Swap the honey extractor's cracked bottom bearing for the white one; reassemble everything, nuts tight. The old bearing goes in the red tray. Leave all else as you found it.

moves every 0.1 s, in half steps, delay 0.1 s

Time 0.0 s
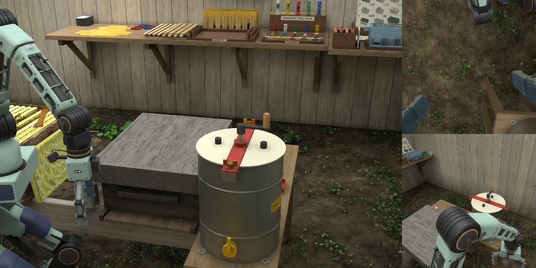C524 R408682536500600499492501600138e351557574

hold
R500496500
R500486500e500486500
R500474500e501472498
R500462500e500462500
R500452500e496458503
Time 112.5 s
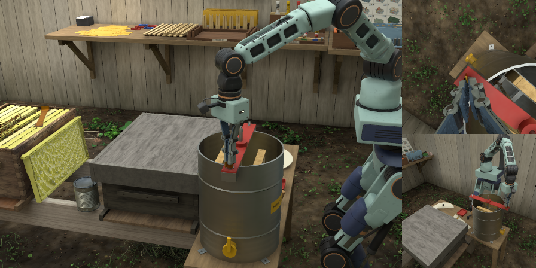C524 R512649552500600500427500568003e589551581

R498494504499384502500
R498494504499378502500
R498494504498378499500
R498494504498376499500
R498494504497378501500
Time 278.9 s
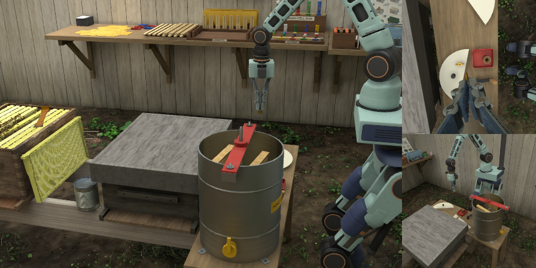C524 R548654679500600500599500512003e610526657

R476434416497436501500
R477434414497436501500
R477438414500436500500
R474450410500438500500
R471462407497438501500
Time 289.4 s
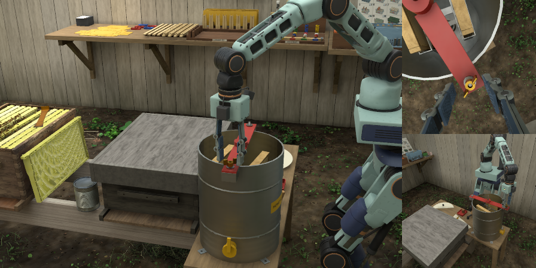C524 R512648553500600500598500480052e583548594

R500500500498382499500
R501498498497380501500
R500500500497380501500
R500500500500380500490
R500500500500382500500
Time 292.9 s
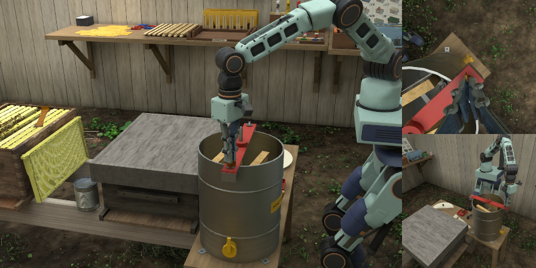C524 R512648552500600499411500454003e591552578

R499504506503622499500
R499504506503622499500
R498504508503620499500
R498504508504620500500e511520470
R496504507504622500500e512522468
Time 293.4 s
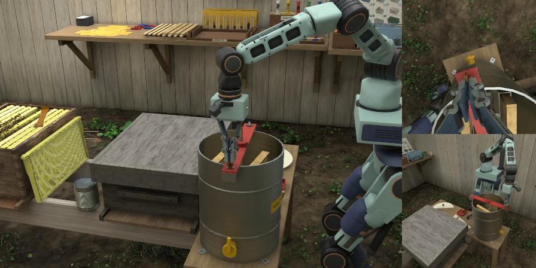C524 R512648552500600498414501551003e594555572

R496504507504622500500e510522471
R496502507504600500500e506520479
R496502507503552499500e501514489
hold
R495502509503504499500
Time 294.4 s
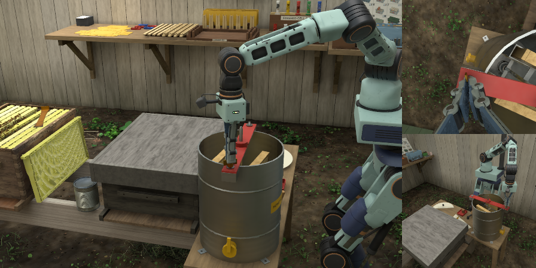C524 R512648552500600499475501597008e595558568

hold
hold
hold
R501500498500478500510
R501500498498432499500
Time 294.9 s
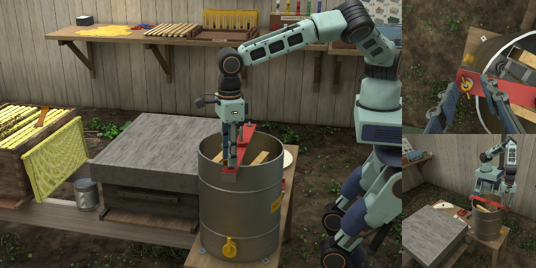C524 R512648553500600500474500596042e595558568

R500500500498396499500
R499500502500382500500
R500500500500380500500
R501500498498380499500
R500500500498382499500e492486520
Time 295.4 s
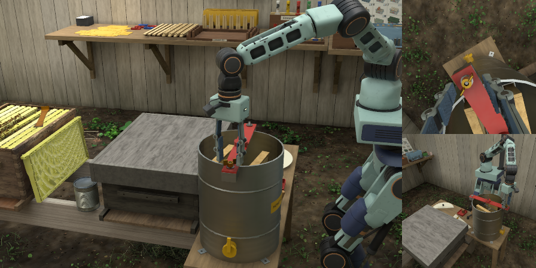C524 R512649553500600500402500520052e592554575

R500498500498380499500
R501500498498380499500
R500500500497382501500
R500500500497380501500
R500500500500380500500
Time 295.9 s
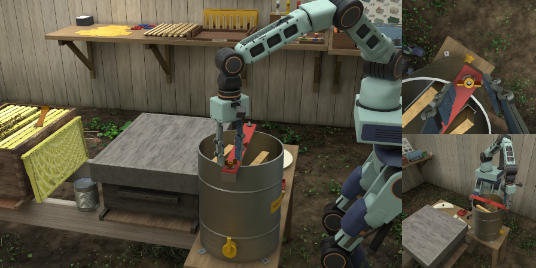C524 R512649553500600500431500428052e589550581

R500500500500380500500
R501500498498382499500e490496520
R500500500498382499500
R500500500500382500500
R500498500500380500500
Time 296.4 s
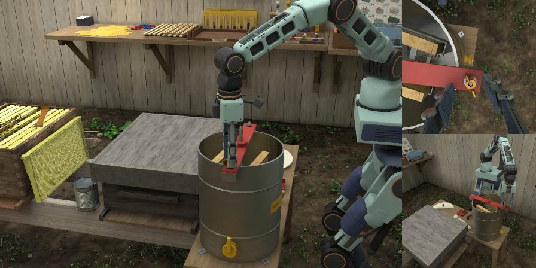C524 R512649553500600500536500407052e586549588

R501498498498382499500
R500500500498382499500
R500500500497382501500
R500500500497380501500
R500500500500380500500
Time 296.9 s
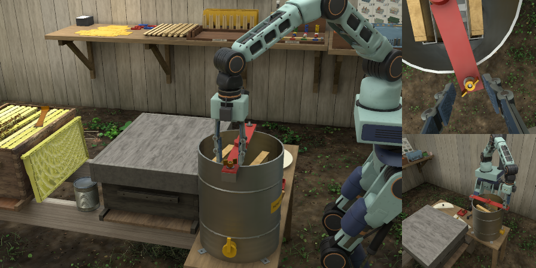C524 R512648553500600500600500491052e582548595

R500500500500380500500e488504519
R501500498497382501500
R501500498497382501490
R500500500500382500500
R500500500500382500473
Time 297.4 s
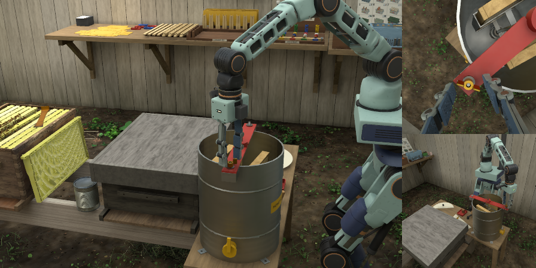C524 R512648553500600500551500586047e578550601

R500500500498380499500
R499500502497404501468
R500500500497452501500
hold
R500500500
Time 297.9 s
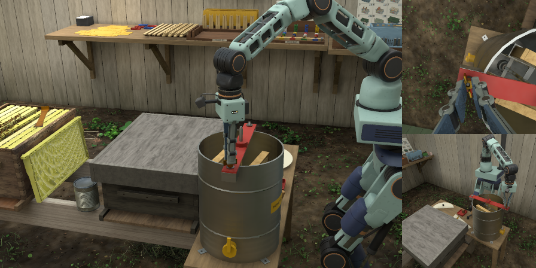C524 R512649552500600499475501597004e576551606

hold
hold
R499500502502524501500
R499500502503570499500
R498500504503606499500e515492472
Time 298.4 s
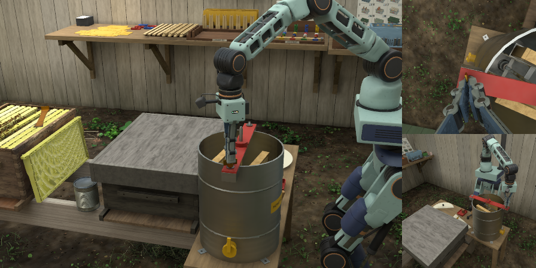C524 R512649552500600500489500599003e576550605

R498500504503618499500
R498502504503622499500
R498502504501622498500
R500502504501622498500
R499502506503622499500
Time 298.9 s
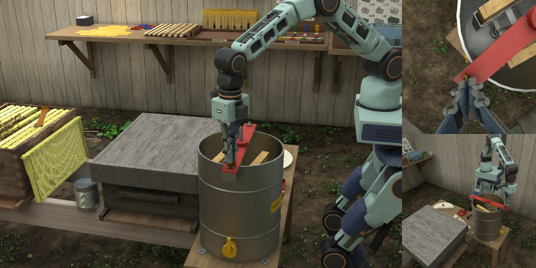C524 R512648552500600499583501555003e581548598

R499502506503620499500
R499502506503620499500
R499502506504622497500e515506467
R499502506504622497500
R499502506503622499500
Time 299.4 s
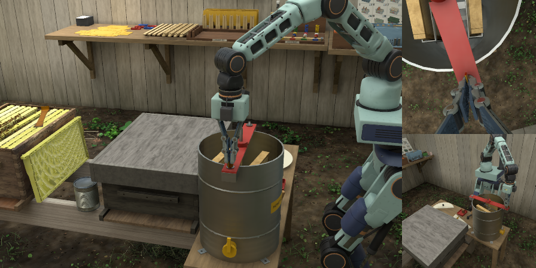C524 R512648552500600499580499440003e584548591

R499502506504622500500
R499502506504622497500
R499502506504622497500
R499502506504622497500
R499502506504622497500
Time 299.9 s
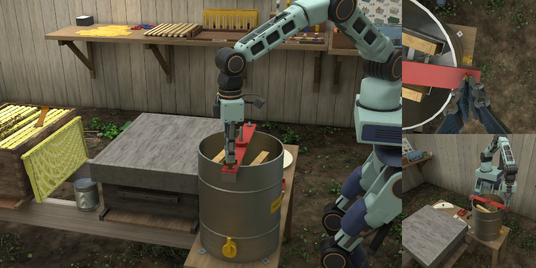C524 R512648552500600499481499402003e588549584

R499502506501622498500
R499504506501622498500e514512469
R499504506503624499500
R499504506503620499500
R499504506503622499500
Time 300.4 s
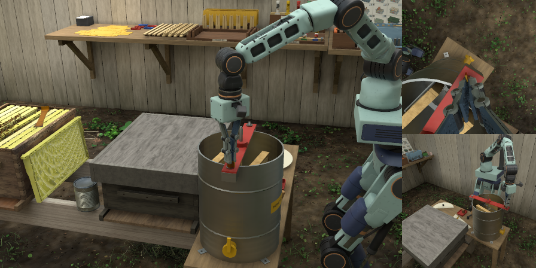C524 R512648552500600499406500465003e591552577

R498504508503622499500
R498504508503622499500
R498504508504622500500
R498504508504622500500
R496504507504622500500e510526471
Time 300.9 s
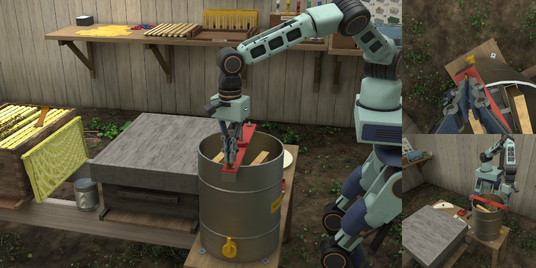C524 R512648552500600498427501569003e594555571

R496502507505600498500e507526474
R496502507504552497500e500516487
R495502509503516499500
hold
hold
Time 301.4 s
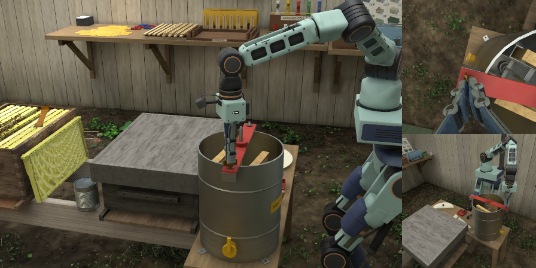C524 R512648552500600499475501597003e595558568

R495502509503502499536
hold
hold
R501502498500500500500
hold
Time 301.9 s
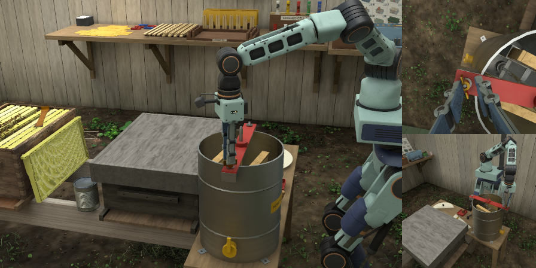C524 R511648553500600500476500597038e595559568

hold
R501500498500478500510
R501500498500430500500
R500500500500394500500
R499498502498382499500
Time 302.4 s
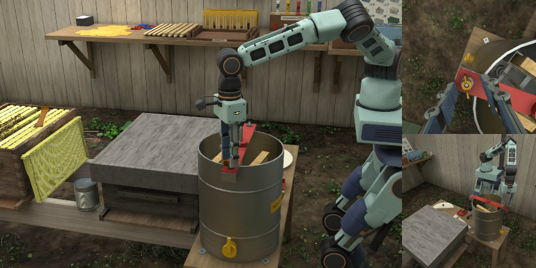C524 R512649552500600500444500583052e594556570

R500500500498382499500
R500500500498380499500
R501500498498380499500e492490520
R501498498497380501500
R501500498497380501500
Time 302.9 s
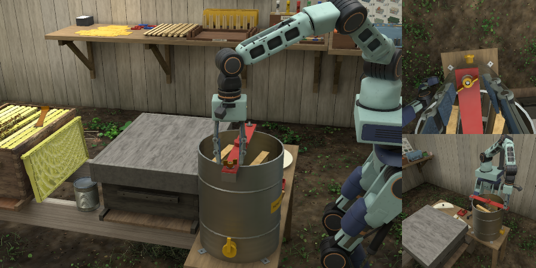C524 R512649553500600500401500487052e591553577

R500500500500382500500
R500500500500382500500
R500500500498382499500
R500500500498380499500
R500500500498380499500
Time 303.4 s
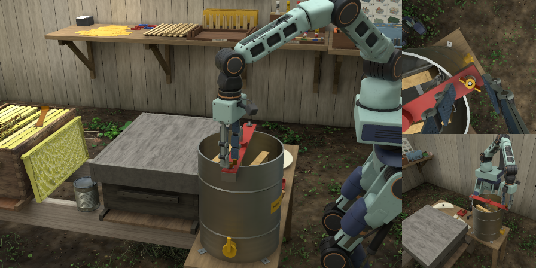C524 R512649553500600500469500405052e588550584

R500500500500382500500e490496520
R500500500499380502500
R501500498498380499500
R500498500498382499500
R500500500498382499500
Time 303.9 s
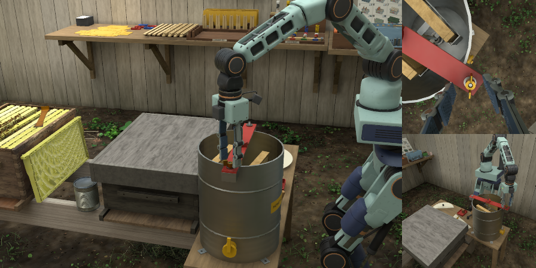C524 R512649553500600500579500439052e584549591

R500500500497380501500
R500500500497380501500e490500520
R500498500499380502500
R501500498500382500500
R500500500500382500500
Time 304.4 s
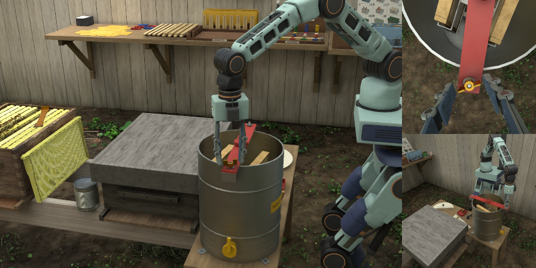C524 R512649553500600500593500536052e581549597

R500500500497382501490
R500498500497382501500
R500500500500380500474
R500502500500380500500
R500500500497404501465
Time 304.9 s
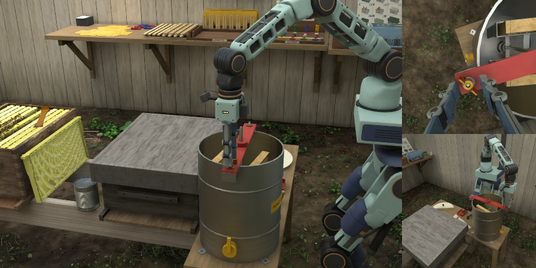C524 R512649553500600500509500600030e576551604

R500498500497450501500
hold
hold
hold
hold
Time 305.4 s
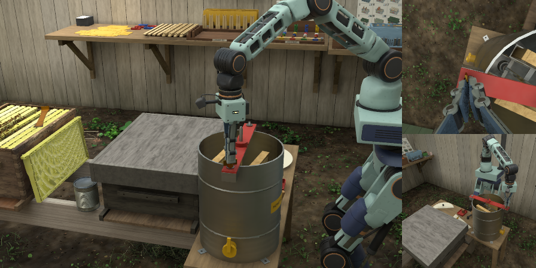C524 R512649552500600499475501597003e576551606

R499502502501524498500
R499502502503570499500
R499502502503606499500
R500502504503620499500
R500502504501620498500e516492468
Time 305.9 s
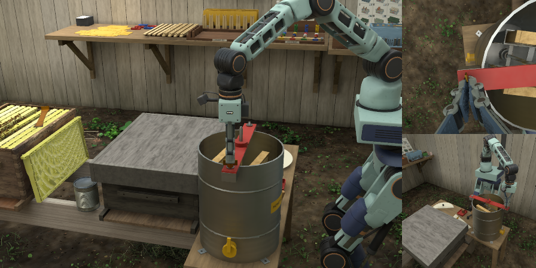C524 R512649552500600500530501595003e578549602

R500502504501622498500
R500502504504622497500
R500502504504622497500
R500504504503620499500
R500504504503620499500
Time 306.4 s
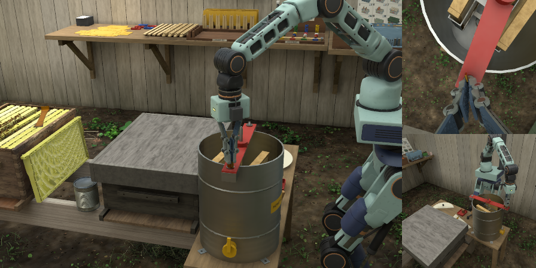C524 R512649552500600499599500514003e582548595

R499504506503622499500
R499504506503620499500
R499504506504620497500
R499504506504620497500
R499504506504622497500
